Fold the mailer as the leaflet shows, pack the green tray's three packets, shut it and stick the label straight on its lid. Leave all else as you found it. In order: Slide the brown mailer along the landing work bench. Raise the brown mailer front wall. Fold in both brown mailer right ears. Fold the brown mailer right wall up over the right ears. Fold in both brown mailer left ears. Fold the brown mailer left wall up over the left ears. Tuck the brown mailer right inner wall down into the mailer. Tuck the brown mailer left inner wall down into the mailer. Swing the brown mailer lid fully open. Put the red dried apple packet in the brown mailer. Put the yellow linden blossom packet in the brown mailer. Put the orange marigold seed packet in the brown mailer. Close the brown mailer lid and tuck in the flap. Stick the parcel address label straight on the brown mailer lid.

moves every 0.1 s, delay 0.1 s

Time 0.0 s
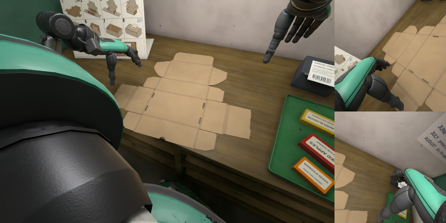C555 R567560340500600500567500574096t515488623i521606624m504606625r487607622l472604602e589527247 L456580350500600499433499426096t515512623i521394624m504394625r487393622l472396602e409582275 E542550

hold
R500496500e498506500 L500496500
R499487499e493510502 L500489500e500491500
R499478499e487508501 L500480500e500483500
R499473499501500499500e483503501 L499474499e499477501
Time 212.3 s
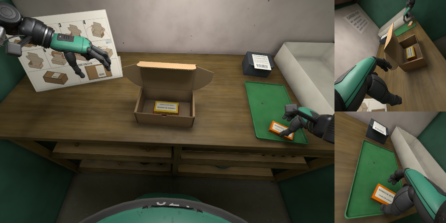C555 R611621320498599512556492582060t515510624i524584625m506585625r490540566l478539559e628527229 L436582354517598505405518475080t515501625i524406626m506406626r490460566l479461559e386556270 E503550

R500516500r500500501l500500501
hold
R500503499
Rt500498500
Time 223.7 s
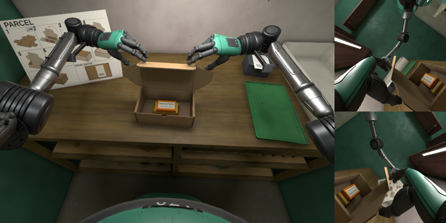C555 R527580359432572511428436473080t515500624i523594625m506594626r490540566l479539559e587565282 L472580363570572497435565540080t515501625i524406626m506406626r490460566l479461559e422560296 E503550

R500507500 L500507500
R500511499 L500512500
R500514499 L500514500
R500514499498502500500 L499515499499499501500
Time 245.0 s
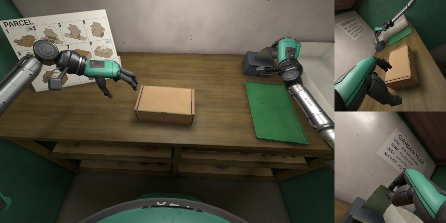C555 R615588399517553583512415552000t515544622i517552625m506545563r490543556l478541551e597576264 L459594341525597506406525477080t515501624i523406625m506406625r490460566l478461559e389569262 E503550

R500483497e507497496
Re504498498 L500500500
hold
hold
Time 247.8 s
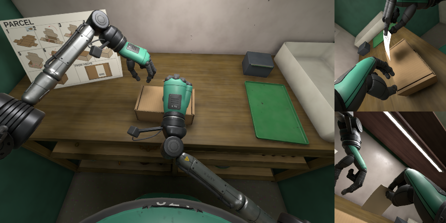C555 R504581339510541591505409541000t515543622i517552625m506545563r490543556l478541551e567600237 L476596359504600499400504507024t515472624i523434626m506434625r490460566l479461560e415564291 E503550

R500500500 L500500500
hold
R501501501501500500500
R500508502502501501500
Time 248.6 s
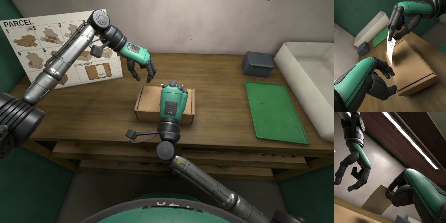C555 R502589340512534593509406533000t515543622i517552625m506545563r490543556l478541551e564600238 L476596359503600499400503507024t515472624i523434626m506434625r490460566l479461560e415564291 E503550

R500524502
R499520495
R499518490
R499518489
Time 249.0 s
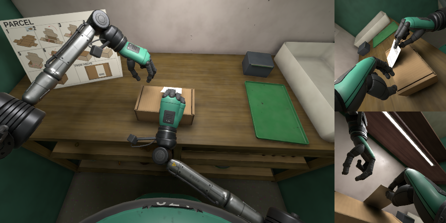C555 R502598340514531594512405530000t515543622i517552625m506545563r490543556l478541551e562600239 L476596359503600499400504507024t515472624i523434626m506434625r490460566l479461560e415564291 E503550

R499518491
R499516493
R500512495
R500506497
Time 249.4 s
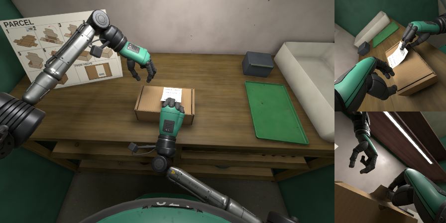C555 R501605337514531594512405530000t515543622i517552625m506545563r490543556l478541551e562600238 L476596359503600499400504507024t515472624i523434626m506434625r490460566l479461560e415564291 E503550

R500502499
hold
hold
R499500500
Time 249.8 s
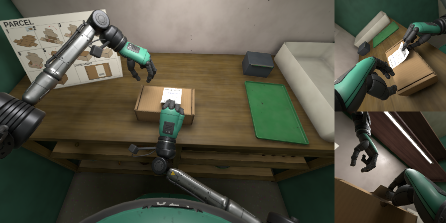C555 R501606336514531594512405530000t515543622i517552625m506545563r490543556l478541551e562600237 L476596359503600499400504507024t515472624i523434626m506434625r490460566l479461560e415564291 E503550

R498500500500499500500
Ri506471484
hold
hold
L511503499
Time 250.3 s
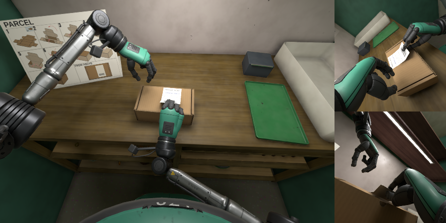C555 R501606336513531594511405530000t515543623i517552625m506545563r490543556l478541551e562600237 L476596359503600499400504507024t515472624i523434626m506434625r490460566l479461560e415564291 E503550

L525506498
L539510497
L547512497
L551514496
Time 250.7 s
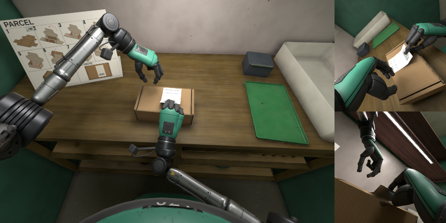C555 R501606336513531594511405530000t515543623i517552625m506545563r490543556l478541551e562600237 L485599359503600499400504507024t515472624i523434626m506434625r490460566l479461560e420565293 E503550

L547515496
L530517498
L513518499501501500500
L502516500
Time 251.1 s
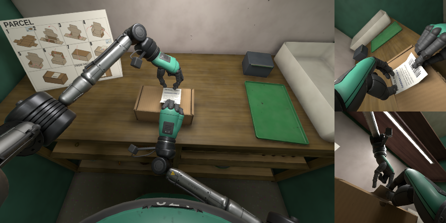C555 R501606336513531594512405530000t515543623i517552625m506545563r490543556l478541551e562600237 L502605357503600499400503507024t515472624i523434626m506434625r490460566l479461560e431567295 E503550

L500512500
L500508500
R500500500
hold
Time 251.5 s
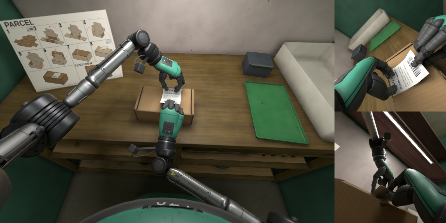C555 R501606337513531594511405530000t515543623i517551625m506545563r490543556l478541551e562600238 L503608358503600500400503508024t515472624i523434626m506434625r490460566l479461560e432568295 E503550

Lt500500501
Rt502515494i504478489 L499507499
Rt501505498i501492497 Lt499500501
Rt500499500i500501500
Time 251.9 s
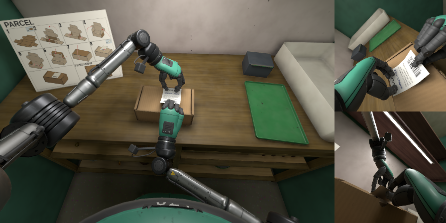C555 R501606337513531594511405530000t515543623i517552625m506545563r490543556l478541551e562600238 L503608358503600500400503508024t515473624i523434626m506434625r490460566l479461560e432568295 E503550

Rt500499500i500501500
Rt500498500i500502500
Rt500498500i500502500
Rt500494500i499507499m500500502r500499501l500499501
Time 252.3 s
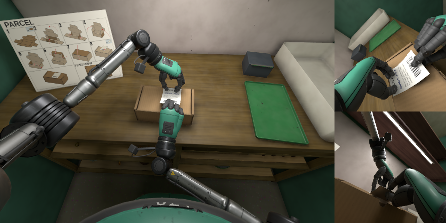C555 R501606336513531594511405530000t515541623i517553626m506545563r490543556l478541551e562600238 L503608358503600500400503508024t515472625i523434626m506434625r490460566l479461560e432568295 E503550

Rt500491501i499507500m500500504r500499502l500499504
Rt500490501m500499504r500498506l500499503
Rt500491501m500499507r500499504l501499506
Rt500492501m500500504r500499507 Lt500501500
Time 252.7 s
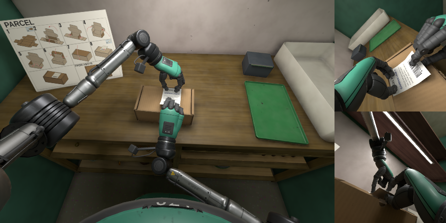C555 R501606336513531594511405530003t515534623i516560625m506544566r490542558l478540554e562600238 L503608358503600500400503508024t515472625i523434626m506434625r490460566l479461560e432568295 E503550

R500501499m500501504l501499504
Rt501492502m500500502r500499503
R499501498m500500502r500500502
R499501497t500493502m500500502
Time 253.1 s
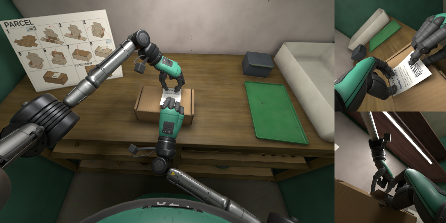C555 R501605336513531594512405530006t515531624i516561625m506544572r490540565l479539559e562600238 L503608358503600500400503508024t515473624i523434626m506434625r490460566l479461560e432568295 E503550

R499501497m500500502
R499501496
R499501496
R499502495t500497500
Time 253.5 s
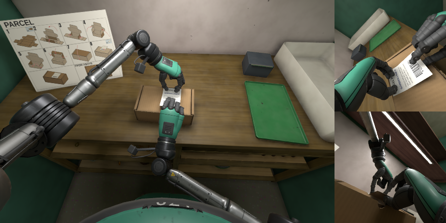C555 R501605335513531594512405530009t515528625i516561625m506544574r490541566l479539559e562600237 L503608357503600500400503508024t515473624i523434626m506434625r490460566l479461560e432568295 E503550

R499502492t500498500
R499502487
R501501481500501500500t499498499 Lt497501501
R507499477500502500500t498500499
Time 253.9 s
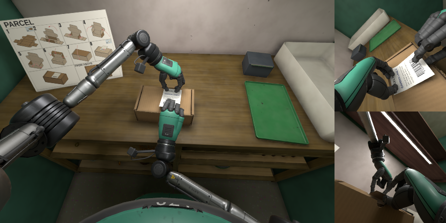C555 R501605333513531594512405530009t517528625i516561625m506544574r490541566l479539559e563600235 L504608357503600500400503508022t518471624i523434626m506434625r490460566l479461560e432568294 E503550

R526496478498501500500 Lt495504501
R546493484497501501500t499503500 Lt495505501
R558491488496500500500t500504500 Lt495506501
R558491489497500500500t500504500 Lt495507501
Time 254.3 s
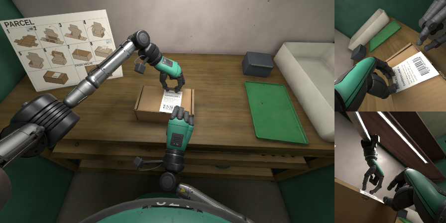C555 R510604324514533593513406532009t515528624i516561625m506544574r490541566l479539559e573599228 L504608357503600500400503508021t517470624i523434626m506434625r490460566l479461560e432568295 E503550

R548492490497500500500
R536494493 Lt494507501
R519497497499501500500
R507499500 Lt494507501
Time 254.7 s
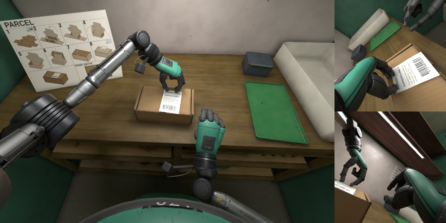C555 R528601320513537592512407536005t515532624i516561625m506544574r490541566l479539559e591591221 L504608357503600500400503508022t516471624i523434626m506434625r490460566l479461560e432568295 E503550

hold
Lt494508501
hold
hold
R499502502 Lt494509501
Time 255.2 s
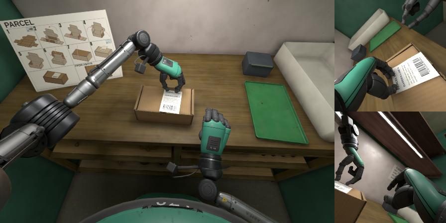C555 R532600319514538592513408536005t515532624i516561625m506544574r490541566l479539559e592590221 L504608357503600500400503508022t516471624i523434626m506434625r490460566l479461560e432568295 E503550

R499502503 Lt493509501
hold
Lt493510501
hold
hold
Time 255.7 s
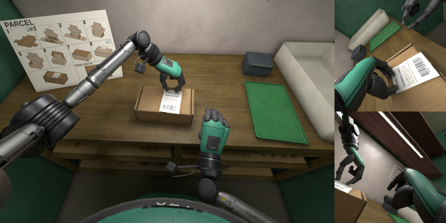C555 R532600320514537592513408536005t515532624i516561625m506544574r490541566l479539559e592590221 L504608357503600500400503508023t515472624i523434626m506434625r490460566l479461560e432568295 E503550

R498500505493498501500e503498503
R495500510486496503500
R493499515479494504500 Lt496506501
R490499517474493504500 Lt497505500
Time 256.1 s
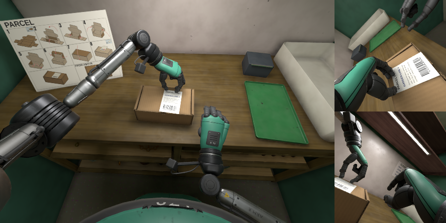C555 R530601322510549587514413548005t515532624i516561625m506544574r490541566l479539559e593590222 L504608357503600500400503508027t513476625i523434626m506434625r490460566l479461560e432568295 E503550

R489497519472491505500e500501516 Lt498504500
R488498520471491505500e500501527 Lt499502500
R488499520471491505500e498501535 Lt500501500
R488500520470491505500e494500541 Lt501500501
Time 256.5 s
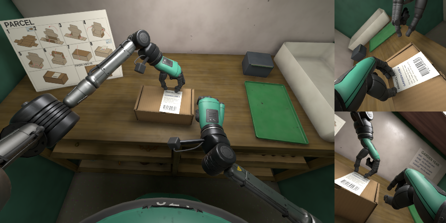C555 R526601329498579562511439578005t515532624i516561625m506544574r490541566l479539559e593590228 L504608357503600500400503508028t512477624i523434626m506434625r490460566l479461560e432568295 E503550

R488501520470490505500e492499545 Lt501499501
R488502520471490505500e489497546 Lt502498501
R489507517475492505500e487497538 Lt502498500
R490512513480494504500e488497528 Lt502498500
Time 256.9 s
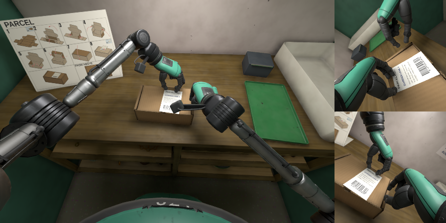C555 R521602334487595529504471596005t515532624i516561625m506544574r490541566l479539559e590590245 L503608358503600500400503508028t512476625i523434626m506434625r490460566l479461560e432568295 E503550

R494517507488496503500 Lt503497500
R498519503 Lt503497500
R500517501499500500500 L500506499t503496499
R501513500 L500505499
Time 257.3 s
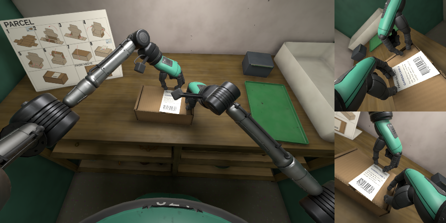C555 R519608337482598510499490599005t515532624i516561625m506544574r490541566l479539559e587589252 L503608358503600501400503508027t513475625i523434626m506434625r490460566l479461560e432568295 E503550

R501510500 L500505500t504495499
L500504502
L501504504
L501504505t503497500
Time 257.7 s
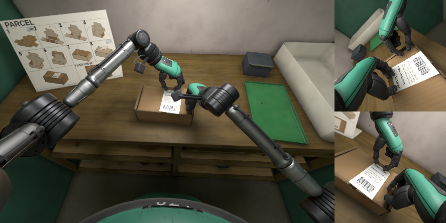C555 R519609337482598510499489599004t515533624i516561625m506544574r490541566l479539559e587590252 L503608358503600500400503508024t515473624i523434626m506434625r490460566l479461560e432568295 E503550

L501504505
L500504504t500497500
Rt500498501 L500504503t498497500
Rt499497501 L500504503
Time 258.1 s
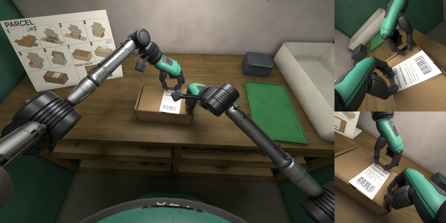C555 R519609337482598510499490599004t515533624i516561625m506544574r490541566l479539559e587590252 L504608359503600500400503508023t518472624i523434626m506434625r490460566l479461560e433567296 E503550

Lt497499500
Lt496499500
L500503502
L499497501t495500500
Rt499496501 L495490500
L477489496t499501500e476499495
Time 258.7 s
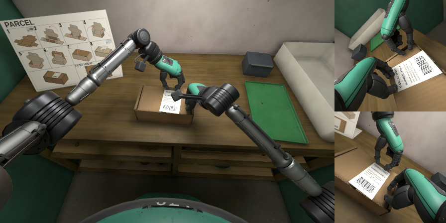C555 R519609337482598510499490599004t515533624i516561625m506544574r490541566l479539559e586590252 L504608359503600500400503508022t515471624i523434626m506434625r490460566l479461560e433567296 E503550

R500508501 L456494492t501502500
R500500500 L444498489
R499491498501501499500t498497501 L447500489t501501500
R494487491510503497500 L465507493
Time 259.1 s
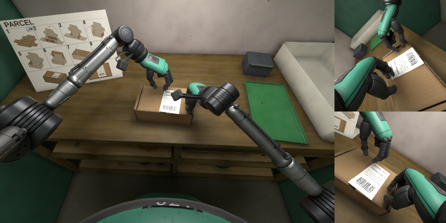C555 R519609337482598510499490599005t516532624i516561625m506544574r490541566l479539559e586590252 L492605357503600500400503508023t514472624i523434626m506434625r490460566l479461560e420568292 E503550

R488489484518506493500t500501500 L485514496
R484493479523508491500t501502499 L497515498
R483493480524509491500t501503499 L500512499
R482495482524509492500e486510483
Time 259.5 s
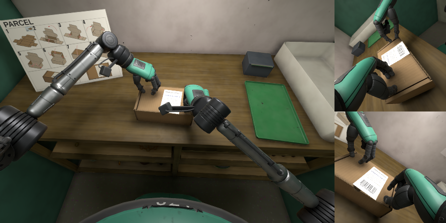C555 R515604332492595530505470595007t515531625i516561625m506544574r490541566l479539559e584592246 L480608354504600500400504508024t515473624i523434626m506434625r490460566l479461560e414569287 E503550

R480499484525508492500e486509486 L500508500
R477506487525505494500e486507489
R474512490526503496500e486507492
R473517493526501497500 L500507500
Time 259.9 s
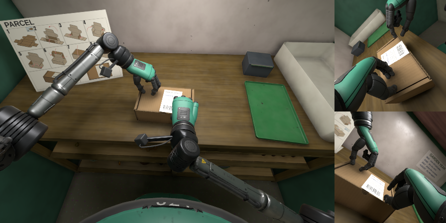C555 R508603327506579561509438578005t515532624i516561625m506544574r490541566l479539559e578596241 L480609354503600500400503508023t515472624i523434626m506434625r490460566l479461560e415569287 E503550

R473518495526500497500 Lt501501501
R478516499521499497500
R485513502515499498500
R493507504508500499500 Lt500502500
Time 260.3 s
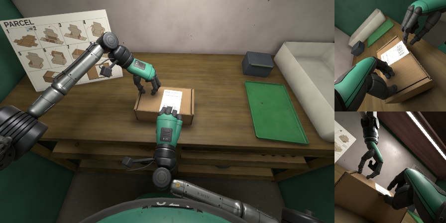C555 R498608325509555583507417555005t515532624i516561625m506544574r490541566l479539559e571598241 L479609354503600500400503508023t515472624i523434626m506434625r490460566l479461560e415569288 E503550

R498502503
hold
Lt500502501
R500501501 Lt500502501
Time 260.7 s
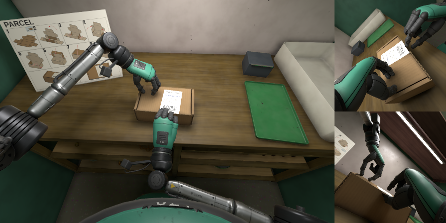C555 R495610326510546588506411546005t515532624i516561625m506544574r490541566l479539559e568598242 L479609354503600500400503508023t515472624i523434626m506434625r490460566l479461560e415569287 E503550

R500501505 L500507500
R500501508
R501500510 Lt500503501
R501500509
R501498507
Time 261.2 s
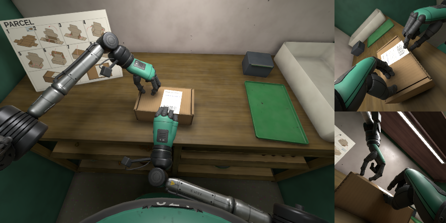C555 R495610328510547588506412546005t515532624i516561625m506544574r490541566l479539559e568598243 L479609354503600500400503508023t515472624i523434626m506434625r490460566l479461560e415569288 E503550

R500497505
R501496505
R501496505
R501495505t501504500 Lt501503501
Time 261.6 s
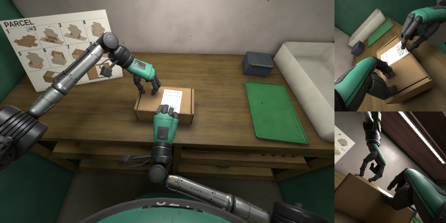C555 R496609330510547588506412547008t514529625i516561625m506544574r490541566l479539559e568598244 L480609354503600500400503508024t515472624i523434626m506434625r490460566l479461560e415569288 E503550

R501494506
R502492507t502506499 Lt501504501
R504492507
R506494506t501501499
